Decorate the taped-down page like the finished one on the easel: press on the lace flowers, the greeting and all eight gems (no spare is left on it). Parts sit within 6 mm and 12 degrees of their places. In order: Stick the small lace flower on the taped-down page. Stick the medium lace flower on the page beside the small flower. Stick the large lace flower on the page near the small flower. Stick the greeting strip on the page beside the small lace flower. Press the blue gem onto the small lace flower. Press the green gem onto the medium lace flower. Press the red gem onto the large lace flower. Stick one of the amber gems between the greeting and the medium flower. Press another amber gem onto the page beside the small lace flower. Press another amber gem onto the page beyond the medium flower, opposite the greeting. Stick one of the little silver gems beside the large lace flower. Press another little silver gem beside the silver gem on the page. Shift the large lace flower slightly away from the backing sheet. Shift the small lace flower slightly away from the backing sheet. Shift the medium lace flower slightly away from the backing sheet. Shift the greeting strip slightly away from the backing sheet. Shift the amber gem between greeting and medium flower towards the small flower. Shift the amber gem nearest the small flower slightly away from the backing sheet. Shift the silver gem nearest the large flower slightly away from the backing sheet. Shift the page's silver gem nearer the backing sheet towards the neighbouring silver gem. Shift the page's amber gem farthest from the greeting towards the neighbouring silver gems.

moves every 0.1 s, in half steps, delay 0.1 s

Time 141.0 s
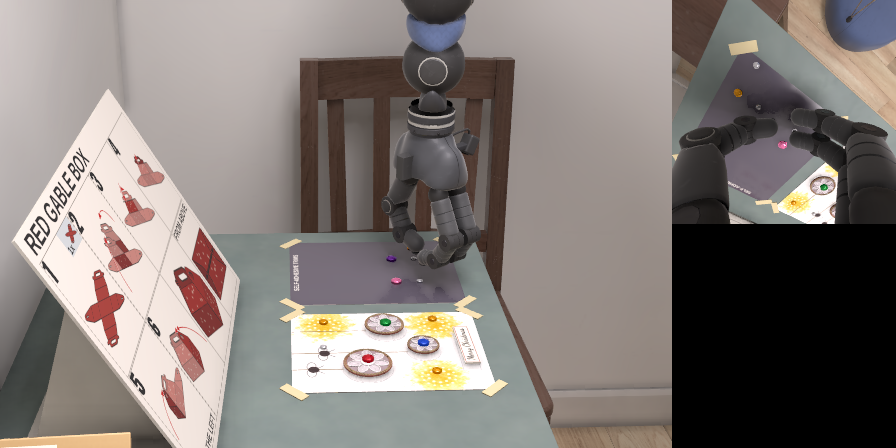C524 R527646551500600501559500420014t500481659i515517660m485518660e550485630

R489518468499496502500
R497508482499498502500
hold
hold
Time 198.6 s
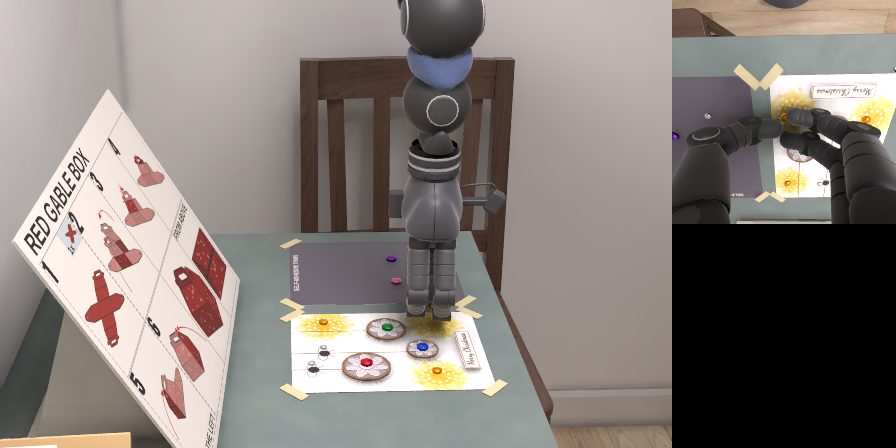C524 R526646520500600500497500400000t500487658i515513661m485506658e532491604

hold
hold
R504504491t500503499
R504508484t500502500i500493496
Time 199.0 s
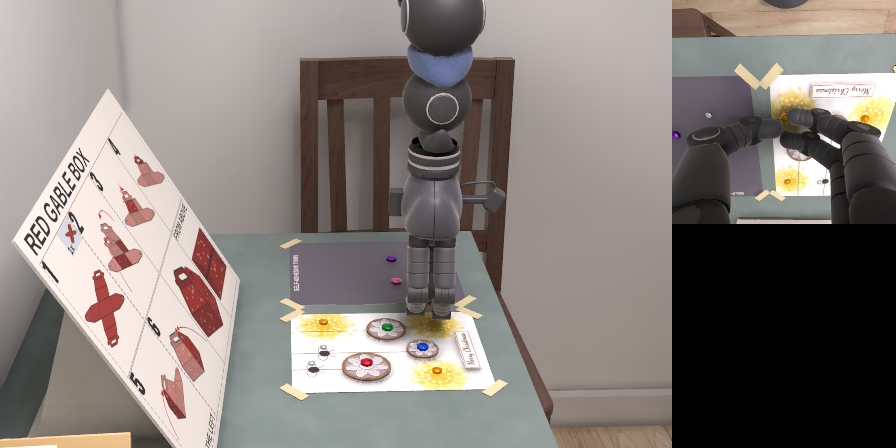C524 R526646520500600500497500400000t500487658i515513661m485506658e532491605

R504510484m500501501
R503508489i500494496
R503508495t500502499i500495497m500502501
R503506497500500500500
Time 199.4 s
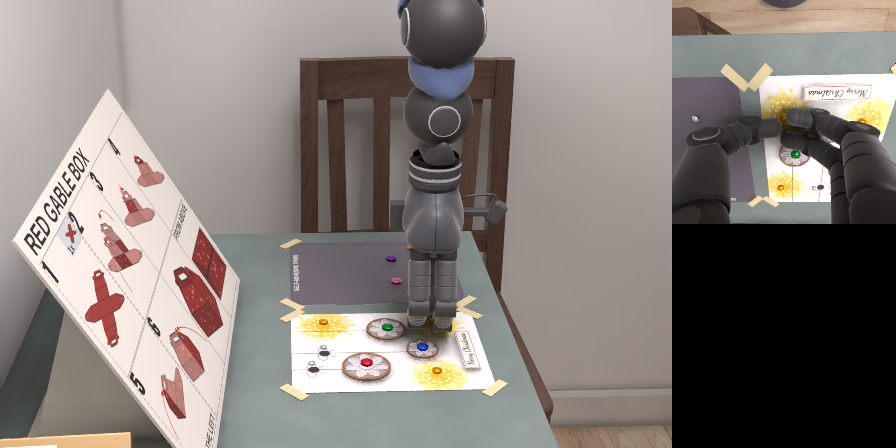C524 R526649517500600500496500400001t500486659i515512660m485507659e530491600

R504504499i500496498
R502502499
hold
Rt500502499
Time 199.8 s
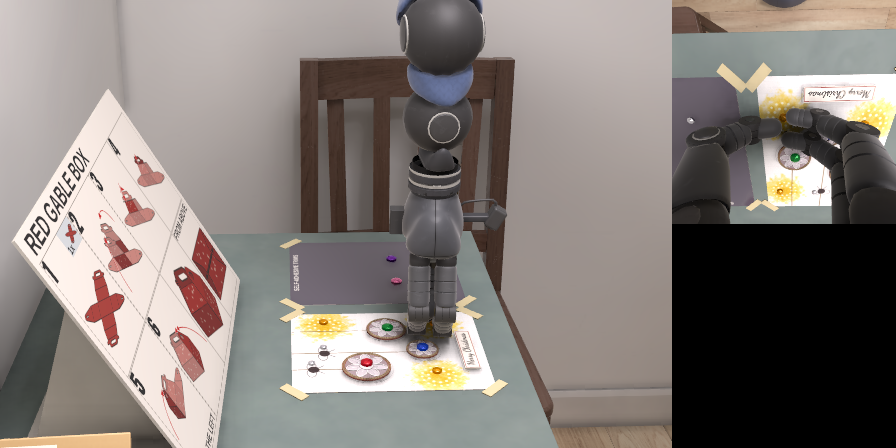C524 R526651517500600500496500400001t500486659i515511660m485508659e530492599

hold
hold
Rt500501499i500498499
Rt500500499i500500501
Rt500498500i500502500m500502500
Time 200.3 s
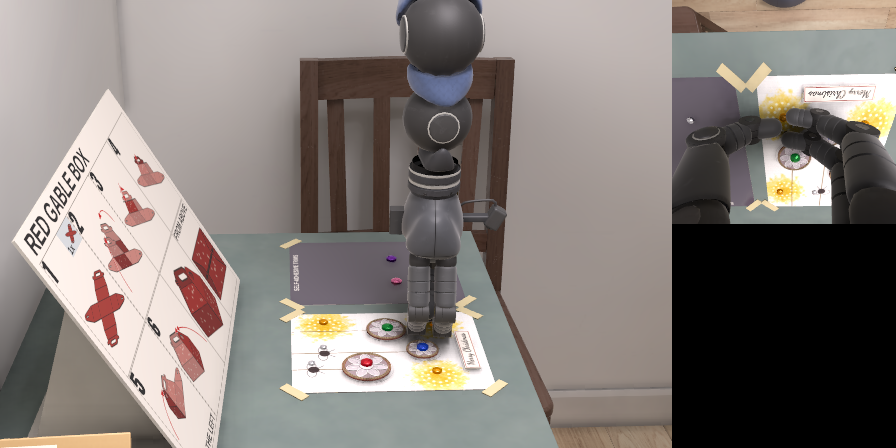C524 R526651517500600500496500400001t500486659i515512661m485508659e530492599

Rt500497500i500503500m500503500
Rt500494500i500506499m500508500
Ri500506500m500509501
hold
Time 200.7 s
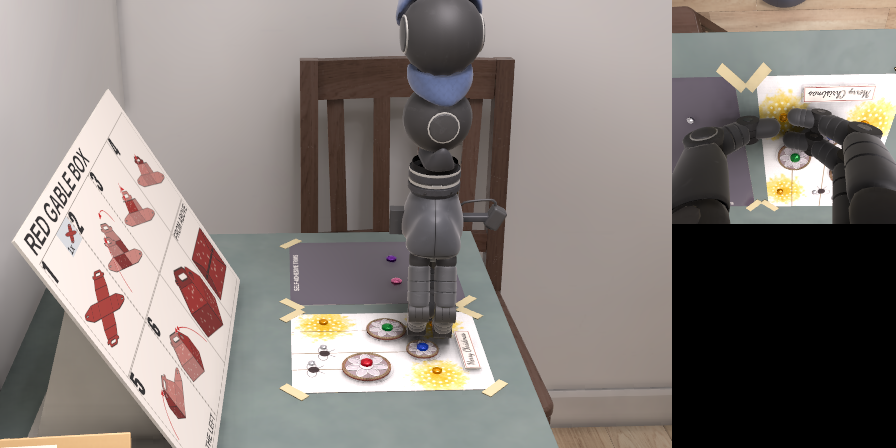C524 R526651517500600500496500400007t500483659i515514660m485511659e530492599

Ri500502500
hold
hold
R504492499m500501500
R504486499
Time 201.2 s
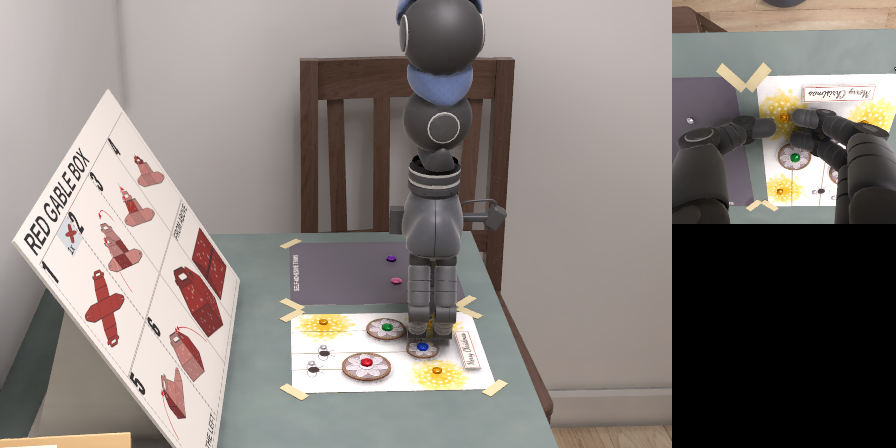C524 R526651517500600500496500400016t500479659i515518660m485518660e530492599

R506486492
R511492478
R512500474
R508508483
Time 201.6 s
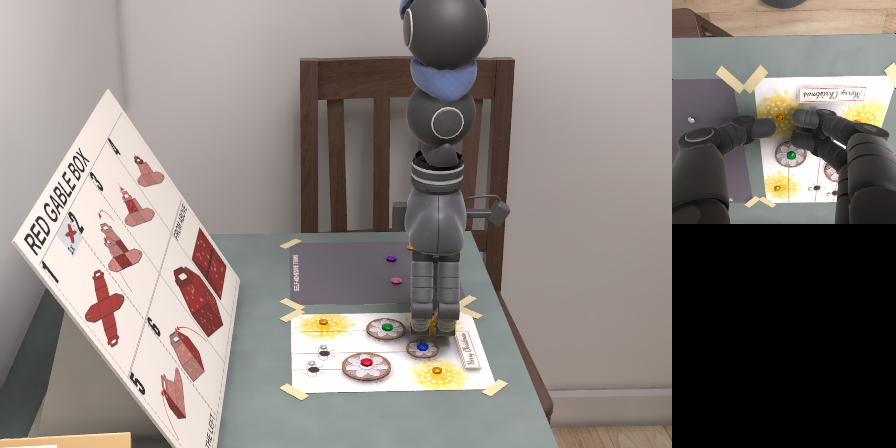C524 R527649515500600500497500400016t500479659i515518660m485519660e530491597

R503510497
hold
R502504501
R502504501
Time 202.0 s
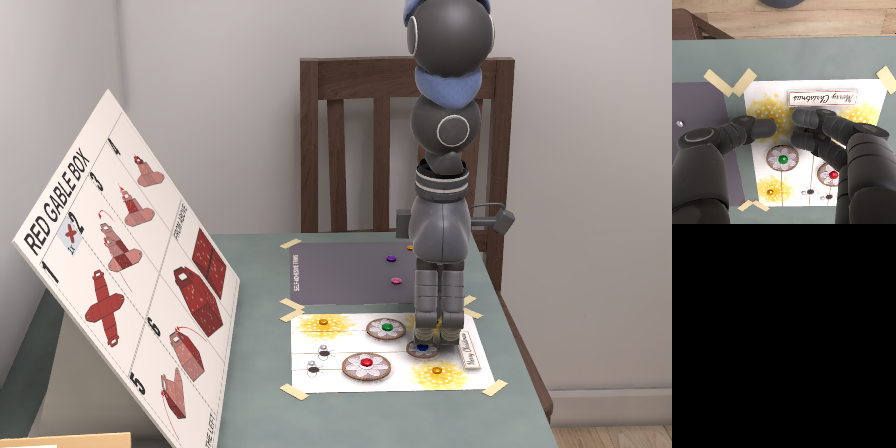C524 R527650513500600500497500400016t500480658i515518660m485519660e529491594

Rt500500501
R502498501m500499501
R502488501
R501480498500496500500
R501474489500488500500
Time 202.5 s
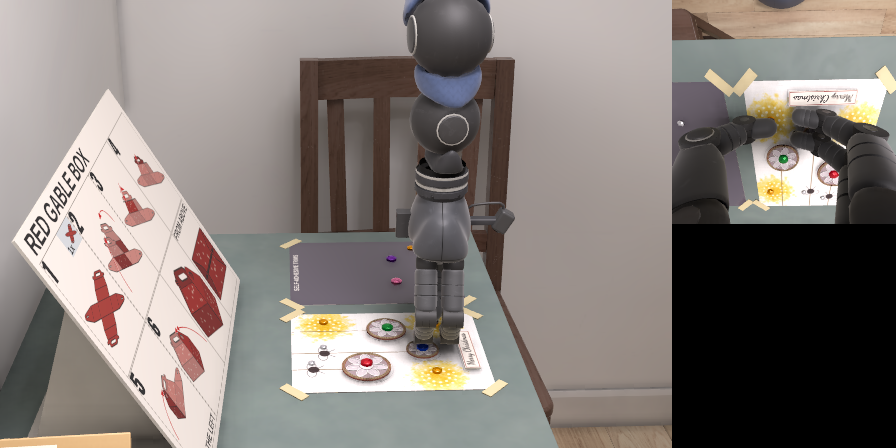C524 R527649513500600500497500400016t500480659i515518660m485519660e529491594

R503476479500480500500
R501484471500472500500
R500490469500466500500
R499492467500464500500
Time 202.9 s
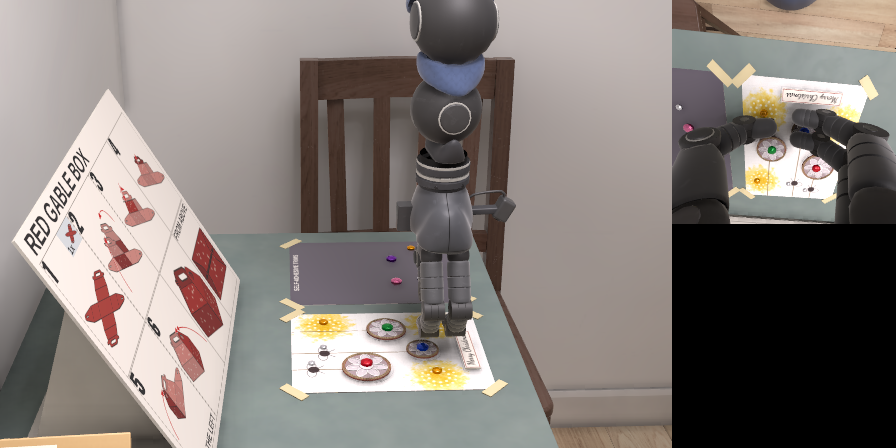C524 R527645509500600500511500401016t500480659i515518660m485518661e529487591

R500494469500466500500
R500496469500466500500
R500496469500466500500
R499496467500466500500
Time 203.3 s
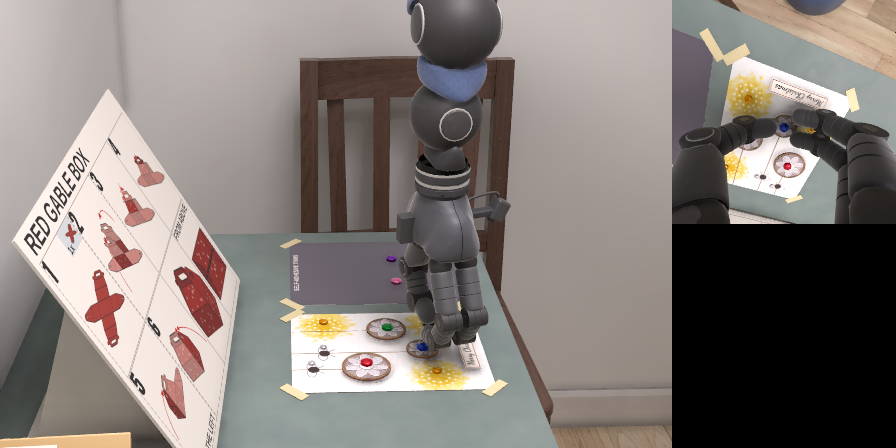C524 R526645502500600500536500407016t500480659i515518660m485518661e528484582

R499500467500466500500
R500506469498466501500
R500508469498466501500
R501510473500468500500
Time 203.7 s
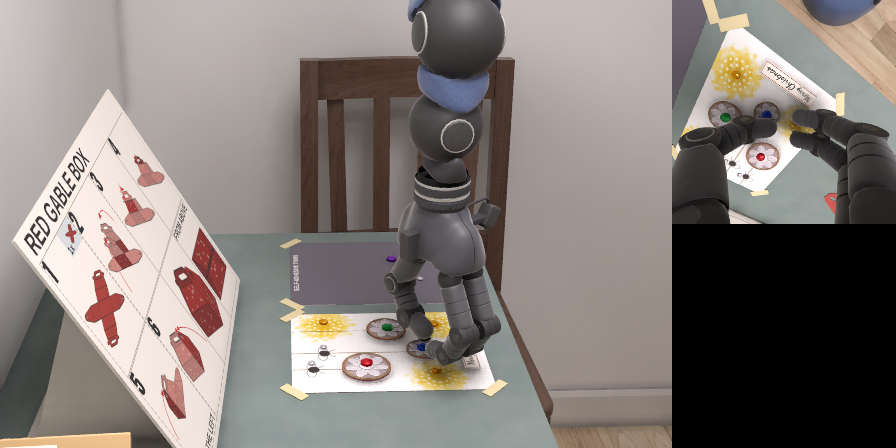C524 R526646495500600500559500419016t500480659i515518660m485518661e527482573

R502510477500474500500
R500510484498484501500
R500506492498490501500
hold
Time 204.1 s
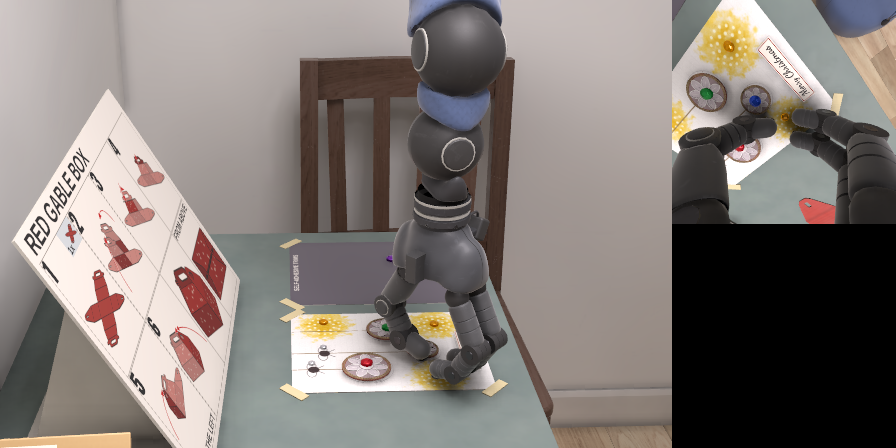C524 R525648490500600500573500432016t500480659i515518660m485518661e526483565

hold
hold
R504502499
R503508497
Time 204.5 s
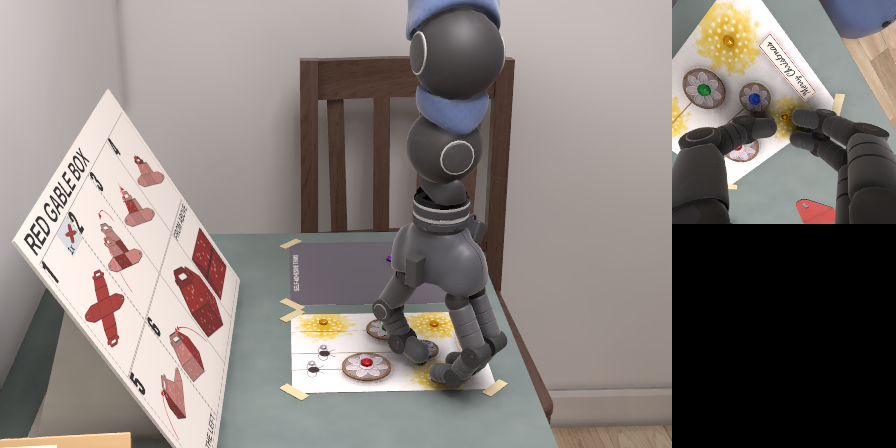C524 R525649490500600500574500433016t500480659i515518660m485518661e526483565

R503510497
R502506499
hold
Rm500501500
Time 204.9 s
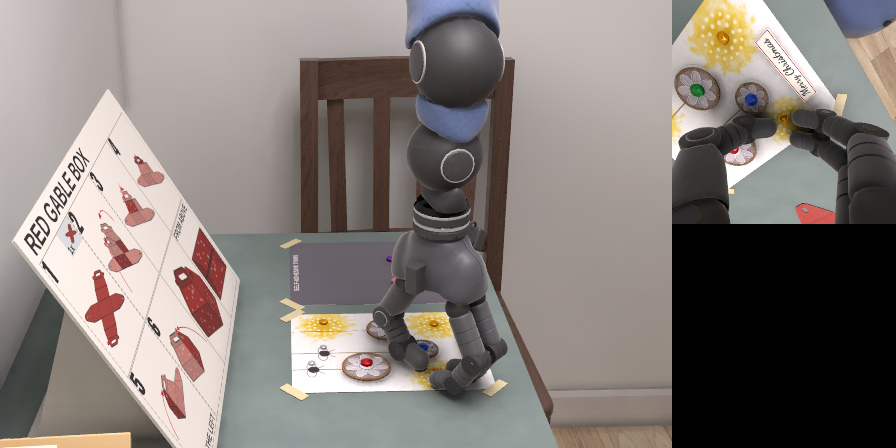C524 R525651489500600500574500433015t500480659i515518660m485518660e525484564

hold
hold
R504498501
R504496501t500499500i500501500
Rm500501500
R502500501
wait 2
Rt500504500i500496500m500496500
Rt500505500i500495500m500495500
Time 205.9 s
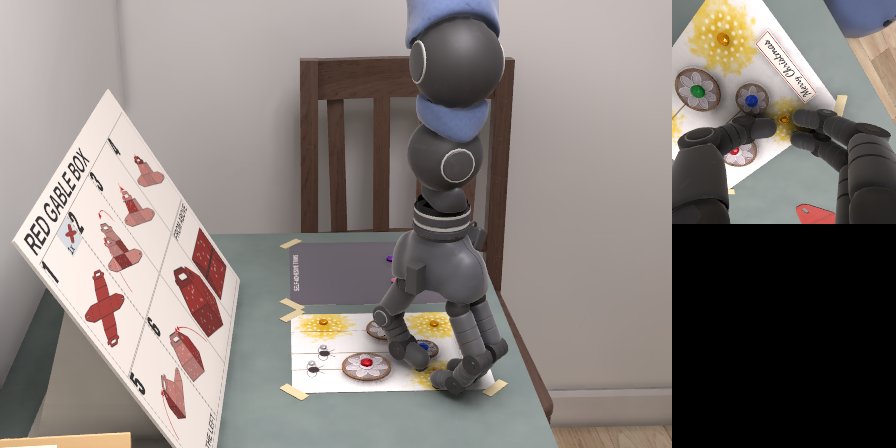C524 R525651490500600500574500433017t500480658i515519660m485519660e525484564

hold
Rt500503500i500495500m500495500
Rt500503500i500495500m500496500
Ri500495500m500496500
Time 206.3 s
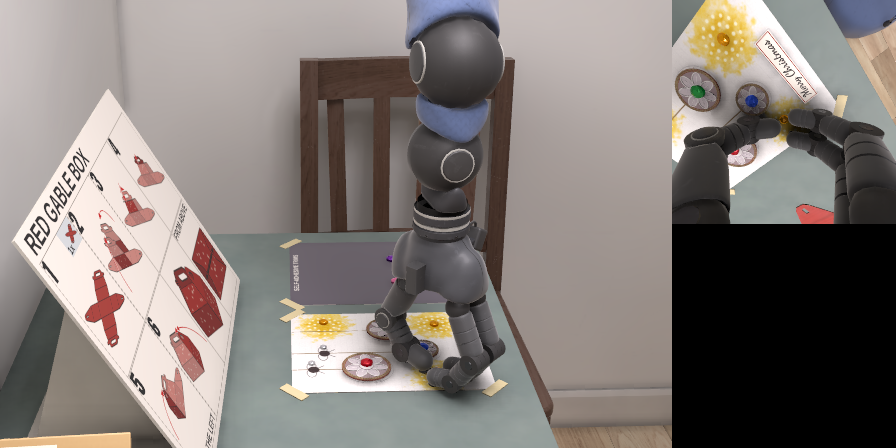C524 R525651490500600500574500433006t500485658i515513660m485513660e525484564

Rt500503500i500495500m500496500
Rt500499500i500501500m500496500
R502500499t500500499i500499499m500501500
Rt500502498i500497498m500500499
R502498499501500502500t500504498i500496498m500499499
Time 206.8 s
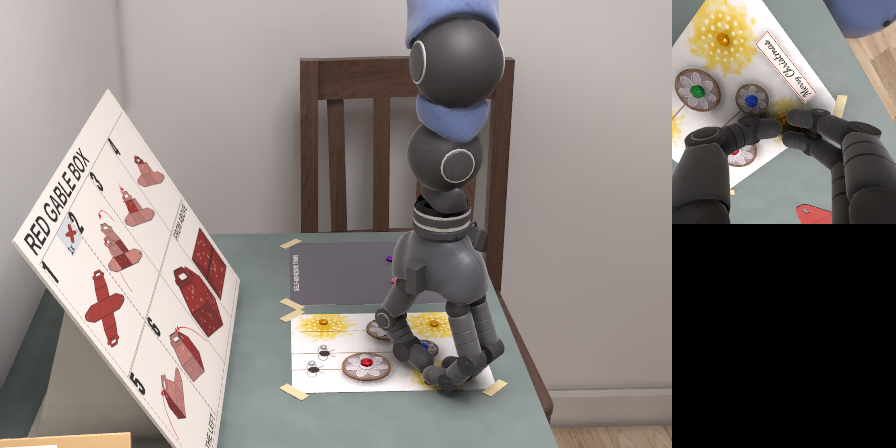C524 R525651490501600500574500433002t500486658i515512660m485509659e525484564

Rt500505498i500495498m500497499
hold
Rm500498499
R502496499t500505498i500494498
hold
R502494499
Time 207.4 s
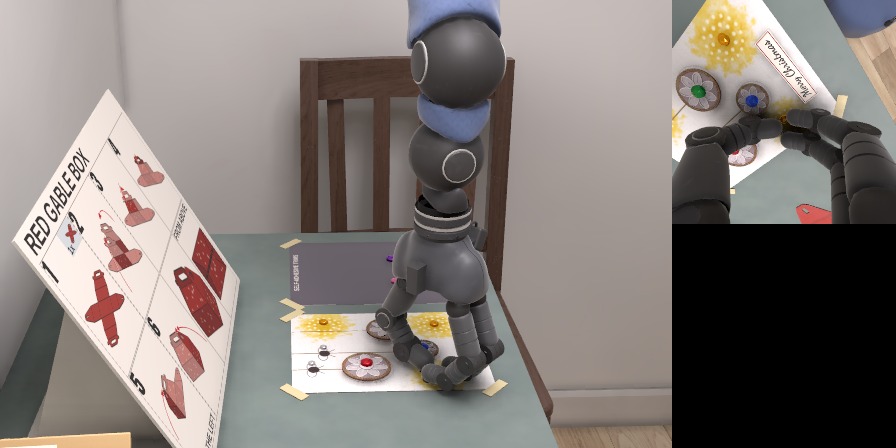C524 R525651490500600500574500433001t500486658i515512660m485507658e525484564

R502492499
R502492499t500505497i500492497m500499500
R502488499
R502486499
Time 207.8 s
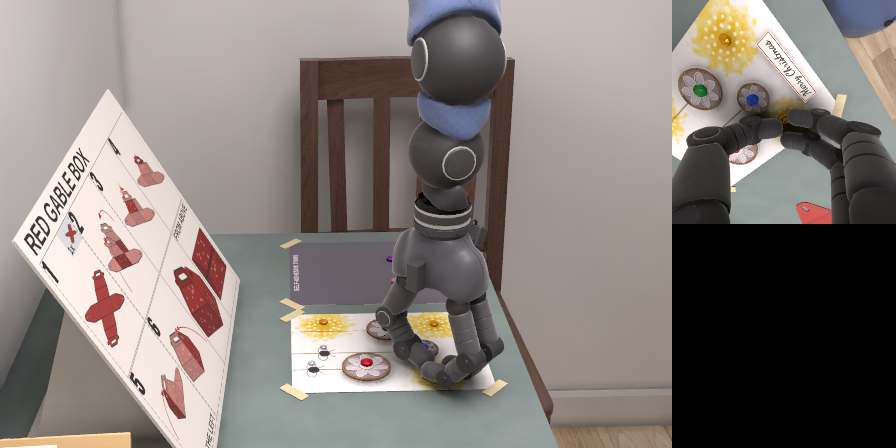C524 R525650490500600500574500433000t500487659i515513661m485507658e526483564

R504482499
R504480501
R502484501
Rt500505498i500491495m500499500
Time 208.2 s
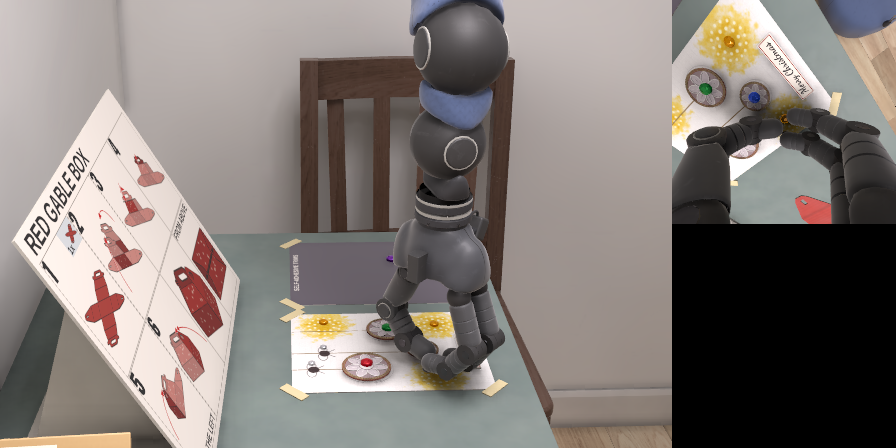C524 R525647490500600500574500433000t500487658i515513662m485506658e527481565

hold
hold
R502504493t500504498i500492495
R503508489t500503499m500501501
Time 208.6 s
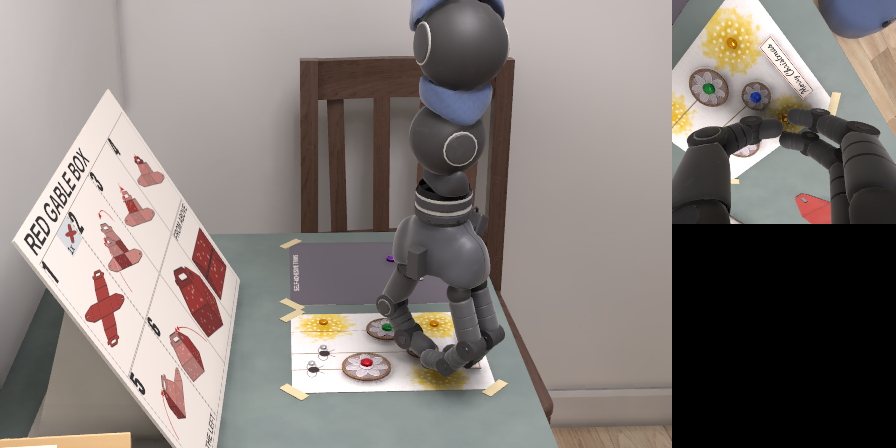C524 R525646490500600500574500433000t500487659i515513662m485505658e527481566

R503510489t500502499i500493496m500502501
R504508493
R503508497i500494497
R504506499m500501501
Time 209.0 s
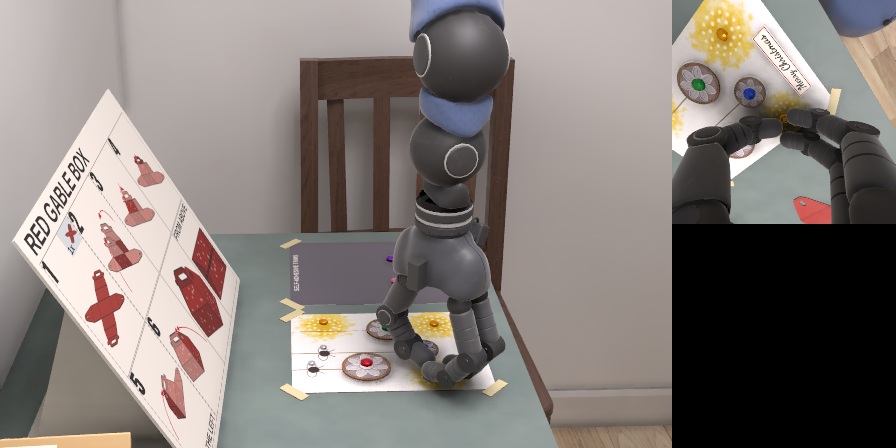C524 R525649488500600500574500433000t500487659i515512662m485506659e526483562

R504504501i500495497
R502502501t500502499
Rm500501500
R502498499
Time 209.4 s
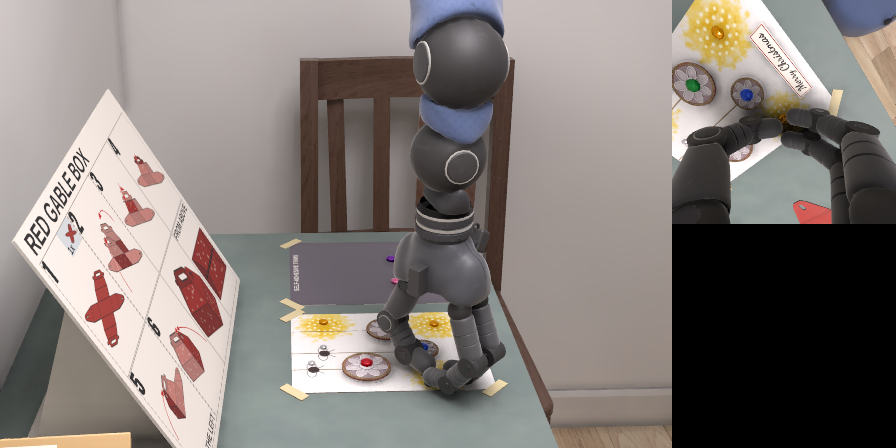C524 R525650488500600500574500433001t500486659i515512661m485507659e525484562

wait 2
Rt500501499i500498499
Rt500501500i500499500
Rt500498500i500502500m500501500
Rt500497500i500503500m500503500
Rt500495500i500505500m500505500
Rt500493500i500508500m500509500
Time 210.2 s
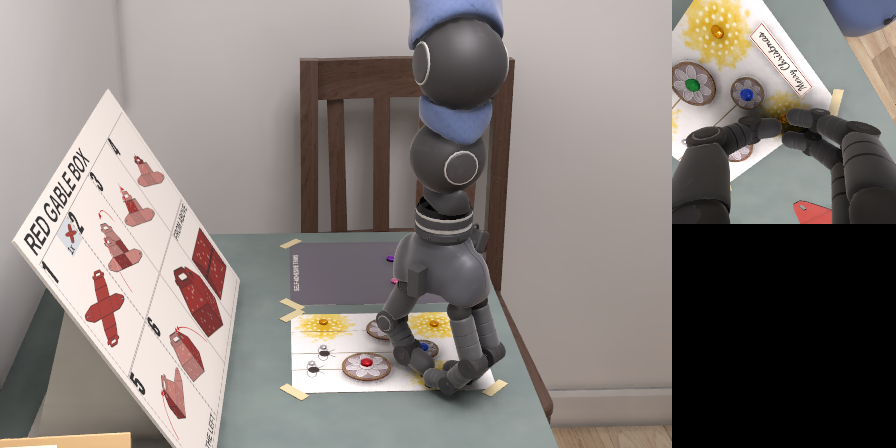C524 R525651487500600500574500433003t500485660i515513661m485509659e525484562

Rt500493500
Ri500505499
Rt500497499i500501499m500503501
Rt500500499i500499499
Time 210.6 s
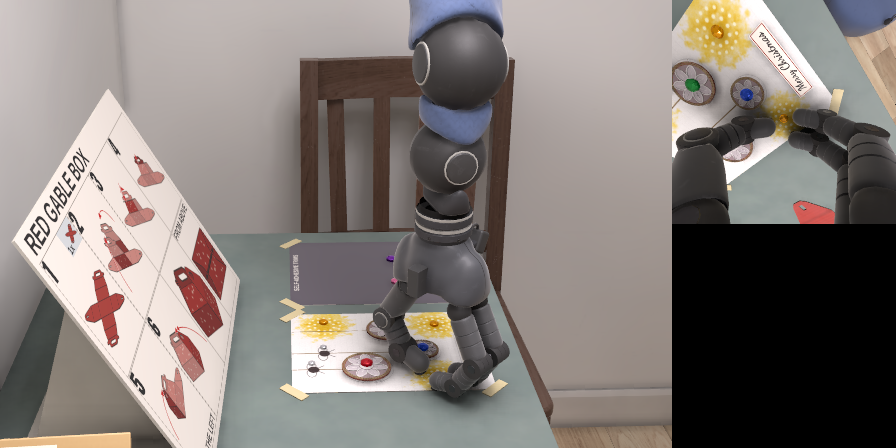C524 R525651487500600500574500433018t500478659i515520661m485517659e525484562

R502492499t500502500
R502486499t500503500
R512486497
R527490491
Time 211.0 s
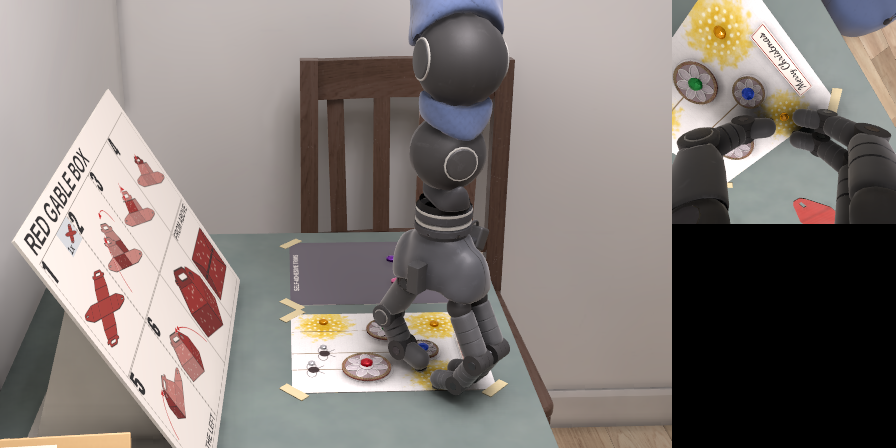C524 R525649487500600500574500433017t500479659i515519660m485518660e526483562

R528500488
R515510494
R506512498
hold
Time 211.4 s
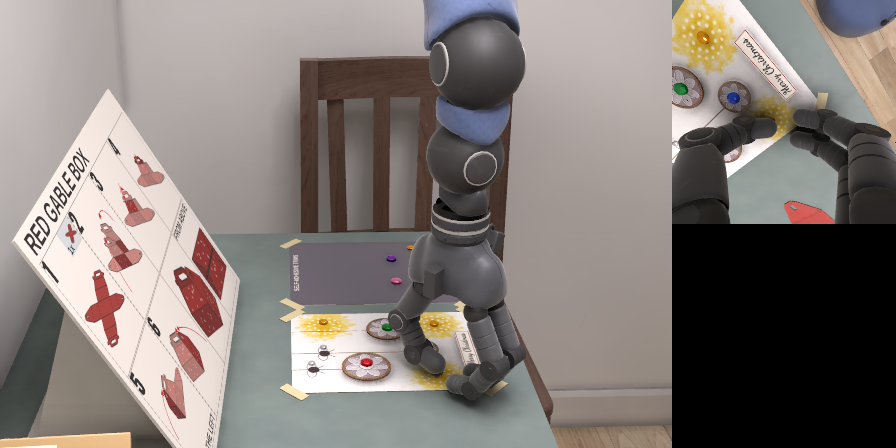C524 R529650486500600500574501433016t500480657i515519660m485518660e525483559

hold
R504492499t500499502
R500480500t500498502
R480472503t500501500i500498500m500498500
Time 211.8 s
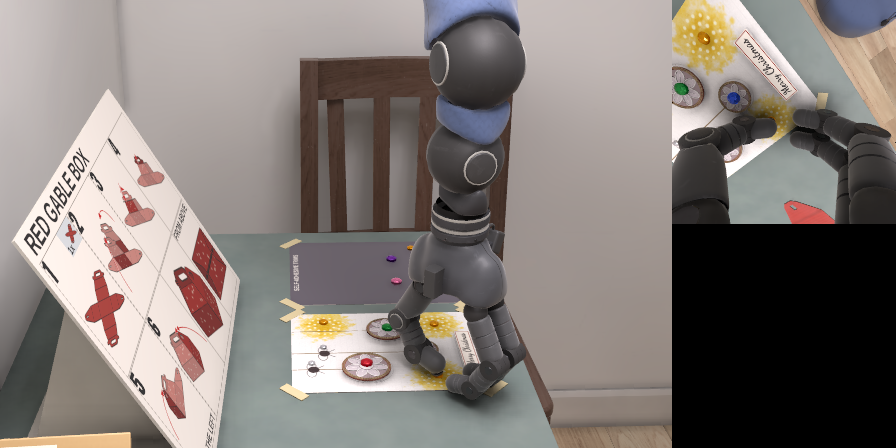C524 R529649486500600500574500433016t500480658i515519660m485518660e526483559

R456468507t500501499
R429474513t500501500i500500501m500499500
R411482515i500499500
R403490516m500501500
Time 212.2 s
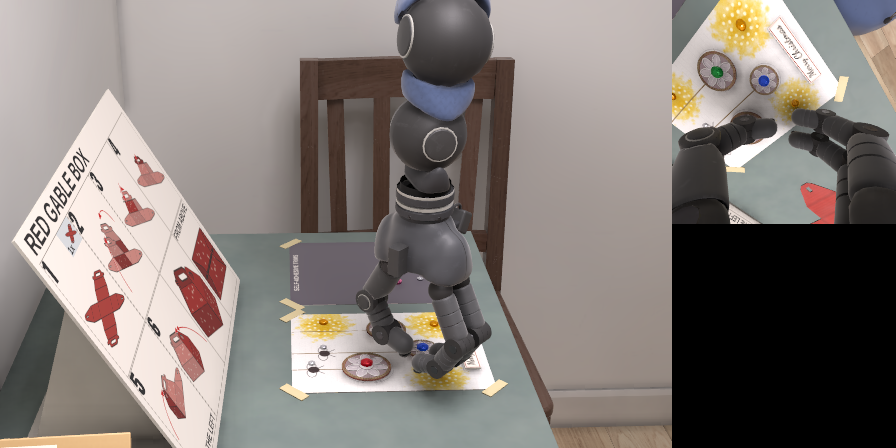C524 R518644488500600500574500433015t500480658i515518660m485517660e527480565

R403498516
R409508516
R421516513
R441520512
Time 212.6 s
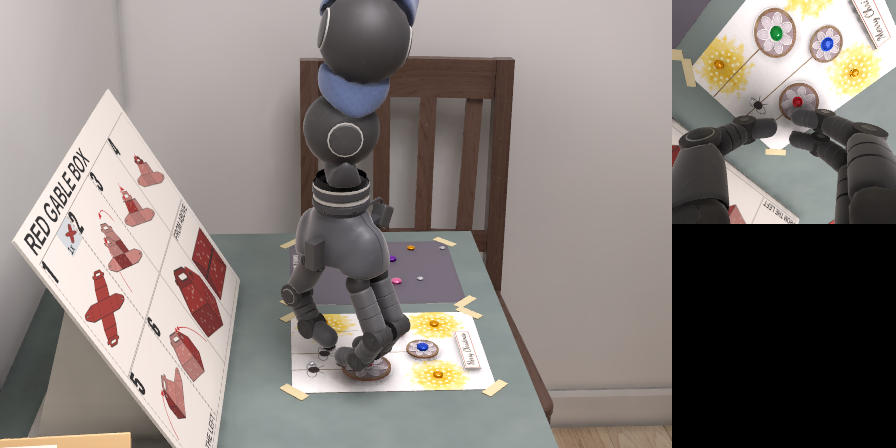C524 R497645492501600500574500433015t500480659i515517660m485518660e526482567

R463520508
R484510502
R498500501
hold
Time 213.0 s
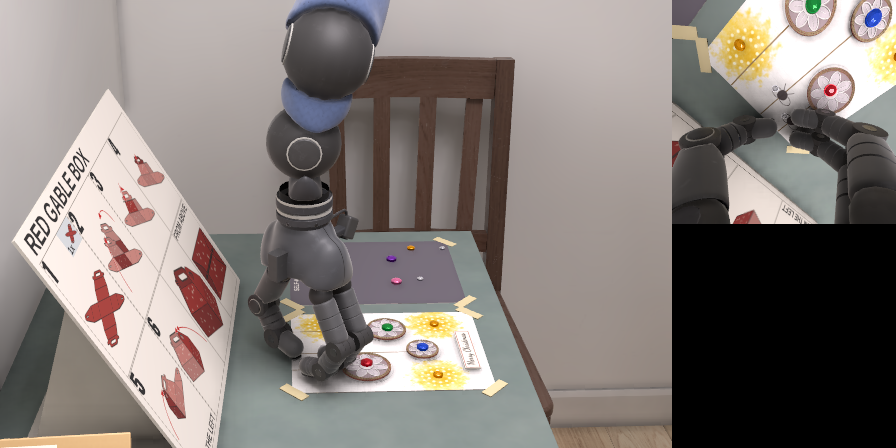C524 R489649493500600500574500433015t500480659i515517660m485518660e525486566

hold
R504504501500502500500
R504508501
R502508501
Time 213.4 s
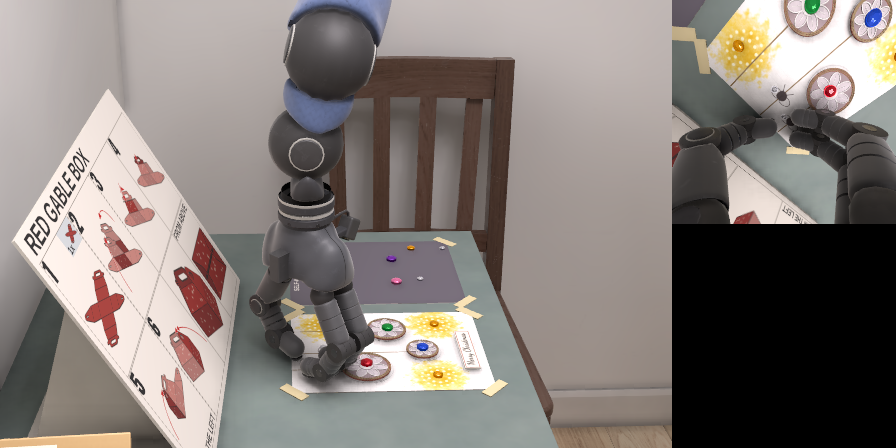C524 R490650493500600500574500433015t500480659i515517660m485518660e525486566

R502504499
hold
Ri500501500
Rt500501500
hold
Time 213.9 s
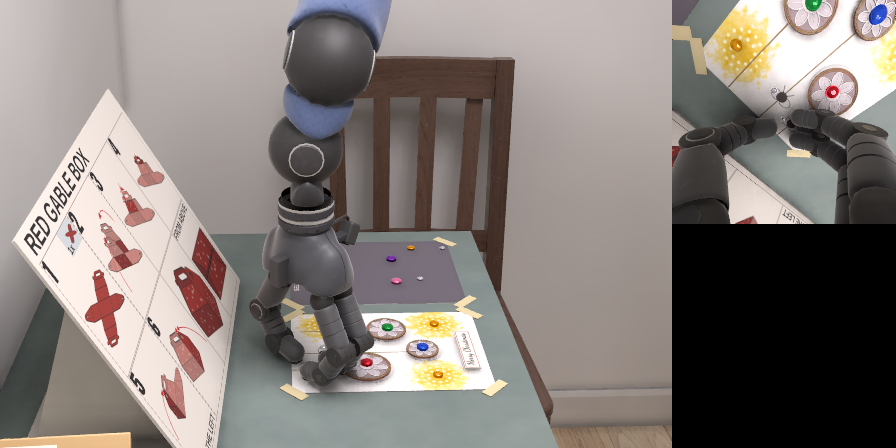C524 R490651493500600500574500433014t500481658i515518660m485517660e524487565

hold
hold
R504496501i500501501
hold
R502500501
R502500499
Rt500499501
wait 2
Rt500505500i500495500m500496500
hold
Rm500495500
Rt500503500i500495500m500496500
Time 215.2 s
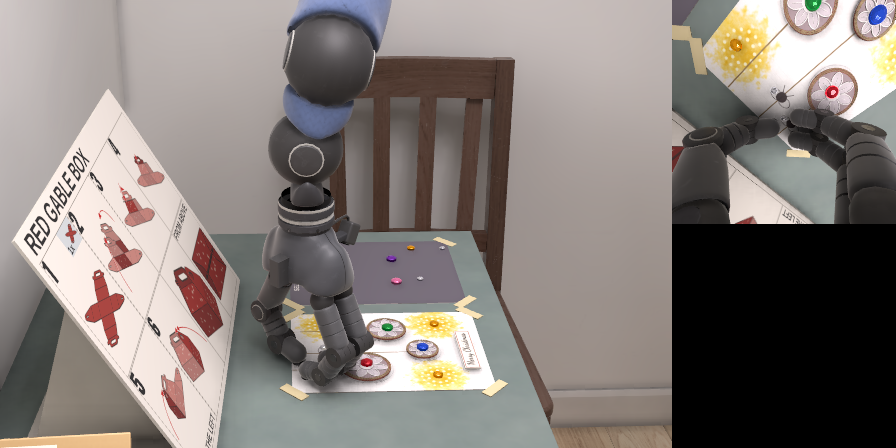C524 R490651493500600500574500433008t500485658i515515660m485515660e524487565

Rt500503501m500496501
Ri500496501m500496501
Rt500499500i500496500m500496500
Rt500500499i500499500m500500499
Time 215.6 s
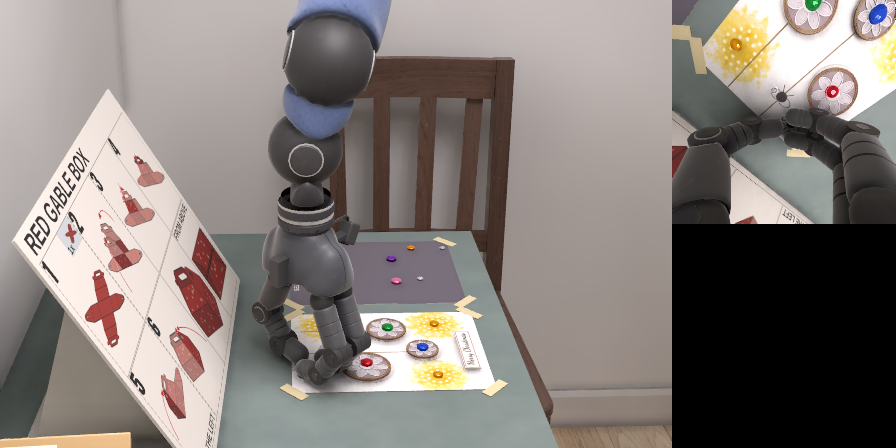C524 R490651493500600500574500433001t500488659i515511660m485511660e524487565

Rt500502498i500498498m500500499
Rt500505497i500497498m500499498
hold
Ri500496498m500497499
hold
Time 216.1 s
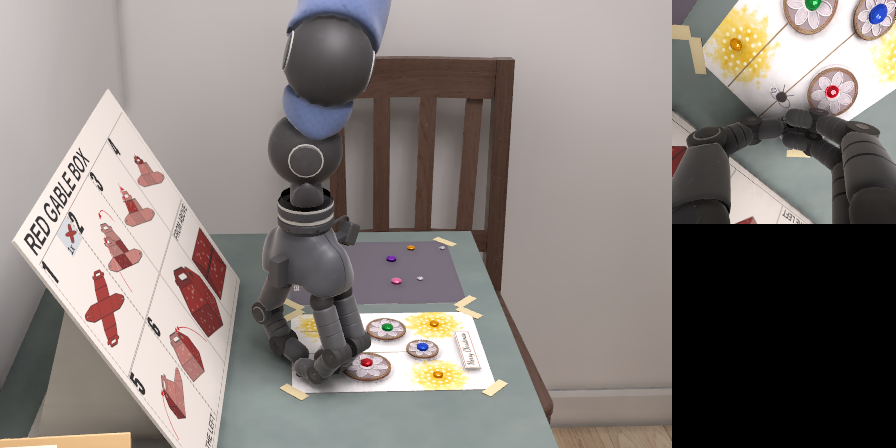C524 R490651493500600500574500433000t500488658i515511660m485508658e524487565

hold
R504498501t500505498i500495498
R504496501
hold
R504494501
R504492501
R504490501
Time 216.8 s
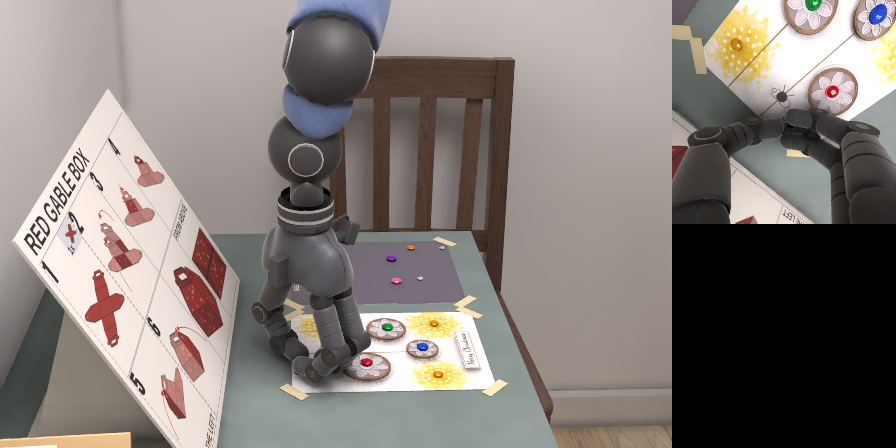C524 R490651493500600500574500433000t500488658i515511660m485506658e524487565

R502488499t500502499i500495498m500501501
R502486499i500496498
R502482499
R502480499
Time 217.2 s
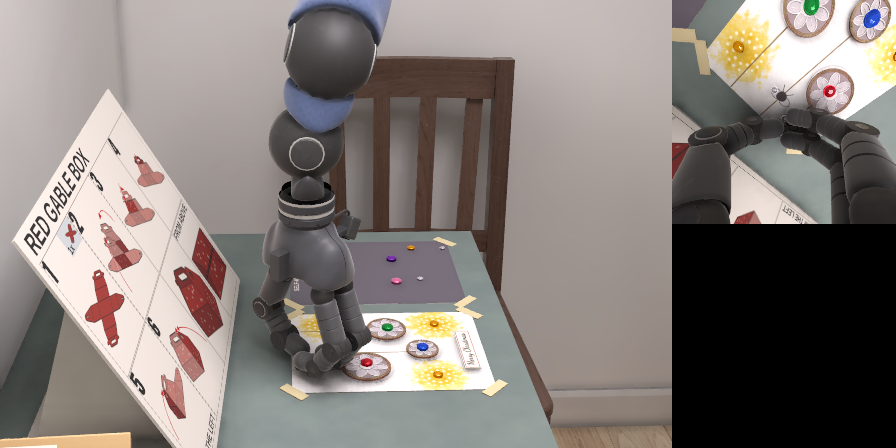C524 R490649493500600500574500433000t500488659i515511661m485507658e525486566

R502484499
hold
hold
hold
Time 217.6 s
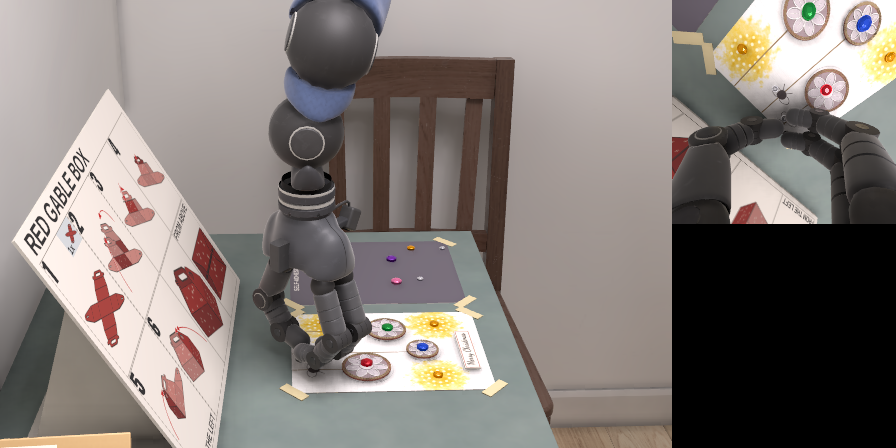C524 R490646493500600500574500433000t500488659i515511661m485507659e525485567

R504502493t500501499m500501500
R506506484
R504508484
R503510489
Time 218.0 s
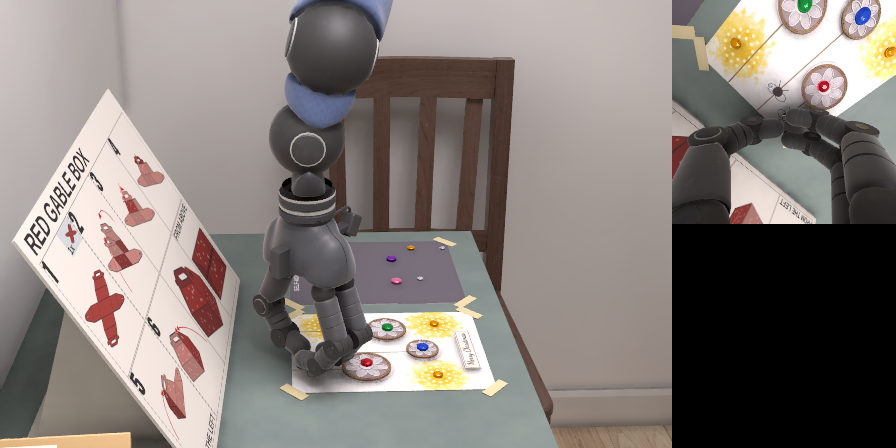C524 R490648491500600500574500433000t500488659i515511660m485508659e525485565

R505508495
R503506497
R502502499
R502500499
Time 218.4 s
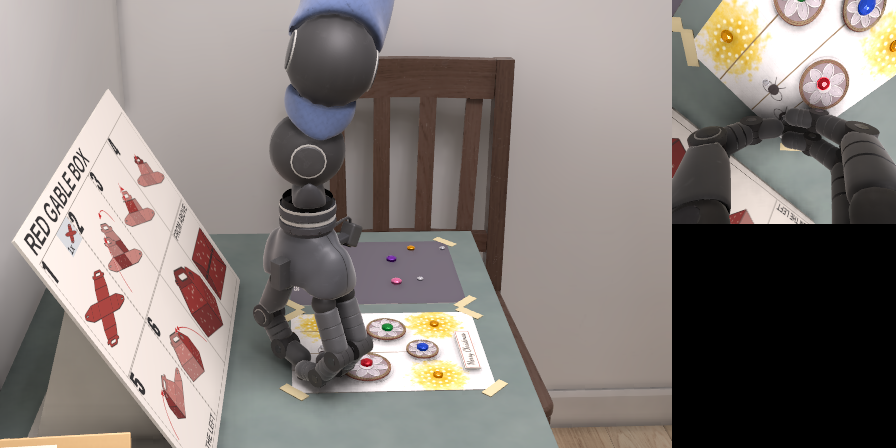C524 R490650490500600500574500433000t500488659i515511660m485508659e524487563

Rm500501501
R504498501
hold
hold
Rt500501500i500498499
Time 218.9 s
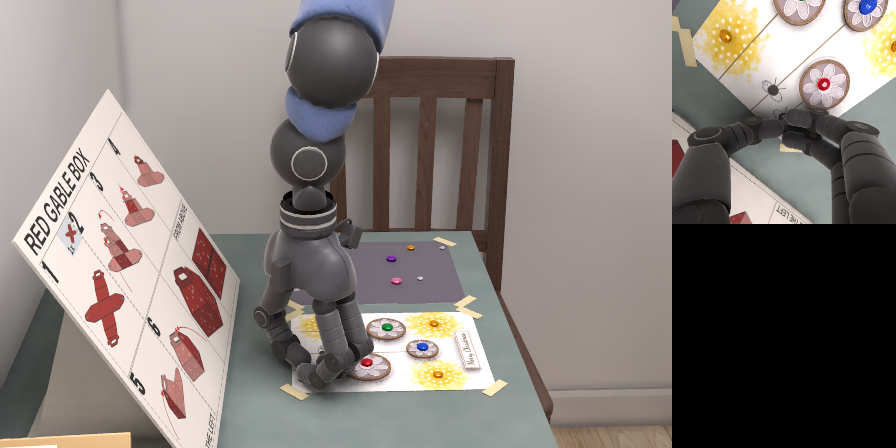C524 R490650490500600500574500433000t500488659i515511660m485509659e524487563

Ri500499500
Rt500499500i500501500m500501500
Rt500498500i500503500m500502500
Rt500496500i500504500m500504500
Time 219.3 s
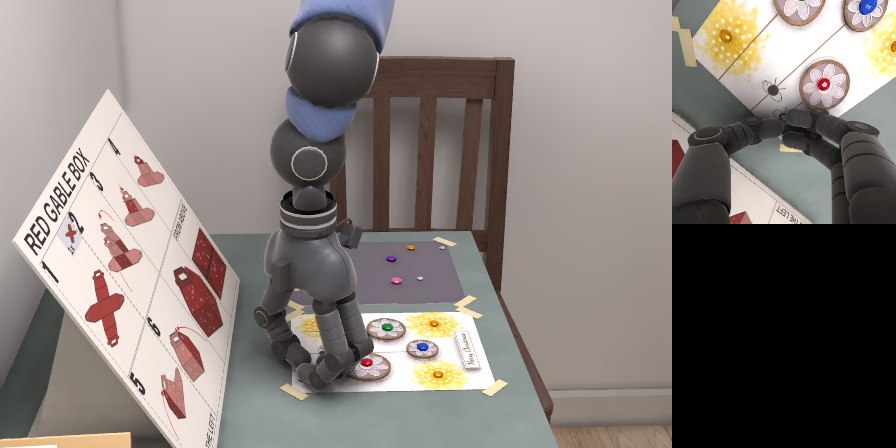C524 R490650490500600500574500433000t500488659i515511660m485509660e524487563

Rt500494500i500507500m500508500
Ri500505500
hold
hold
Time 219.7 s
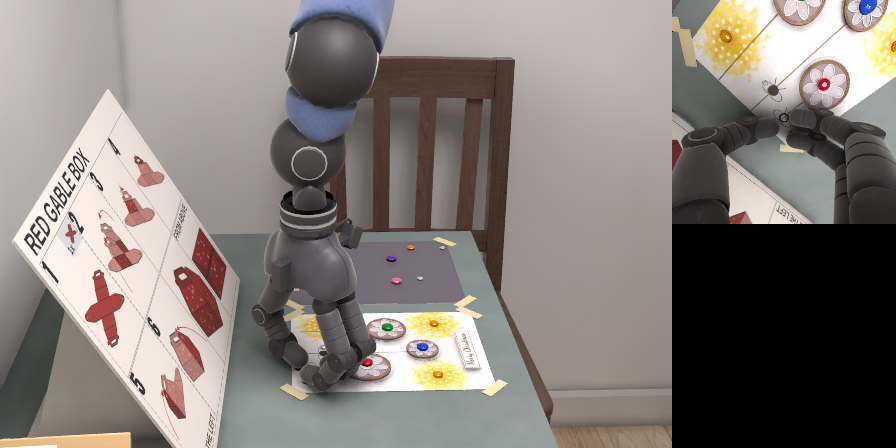C524 R490650490500600500574500433011t500482659i515517660m485515660e524487563

hold
R502496499
R502490499
R500486500
R487488506
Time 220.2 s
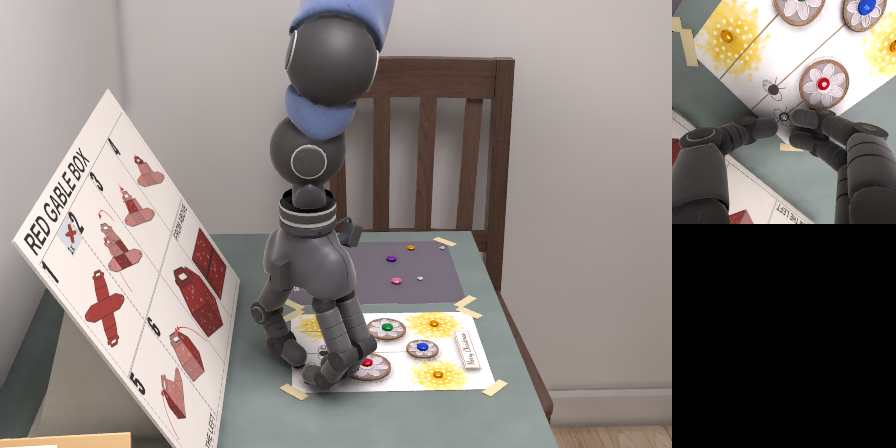C524 R490650490500600500574500433014t500481659i515518660m485517660e524487563

R476494511
R481504507
R495512503
R502508501
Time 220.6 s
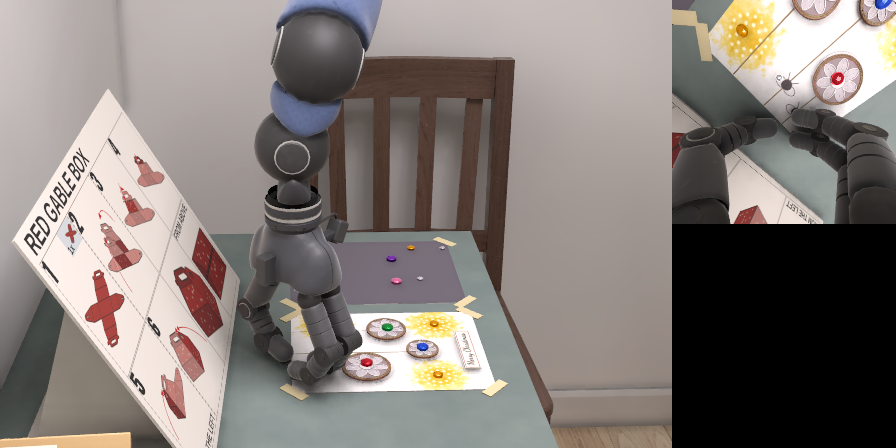C524 R486650491500600500574500433014t500481659i515518660m485517660e524487564

R502504501
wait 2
Ri500501502
hold
R502494501i500501503
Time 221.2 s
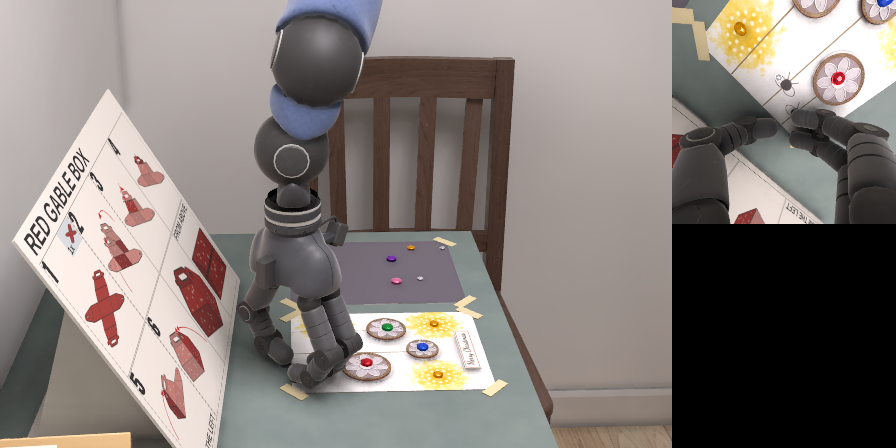C524 R487650491500600500574500433014t500481659i515517659m485517660e524488563

R502484501
R503478505501506502500
R506474509501514502500i500500499
R509478512500524500500
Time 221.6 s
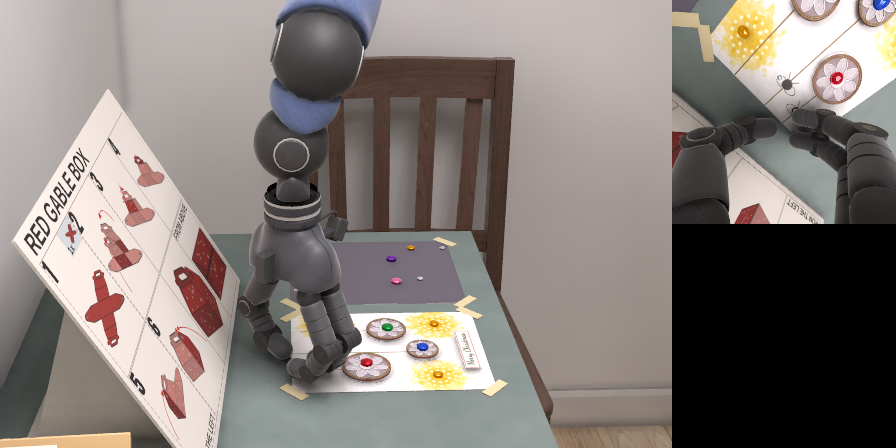C524 R486648492500600500573500431014t500481659i515518661m485517660e524486564

R512486515500532500500
R511494518500536500500
R511494518500536500500
R513496519500536500500
